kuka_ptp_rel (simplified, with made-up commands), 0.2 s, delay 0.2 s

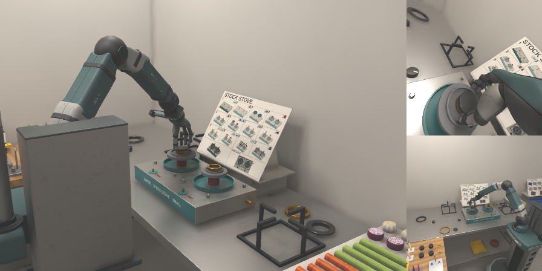R joints 64 35 95 13 0, 347 -565 167, 0 0 -100, 43 -90 0, 63, tips 15 8 124, 24 86 125, 7 86 125. Torso joints 684. Base. Camera -1035 274 695, 79 -54 -29, -56 -83 1

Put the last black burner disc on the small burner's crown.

PTP_REL {A1 -3.95, A2 -1.03, A3 1.96, A4 -1.08, A5 0.02}
GRIP(66.5)
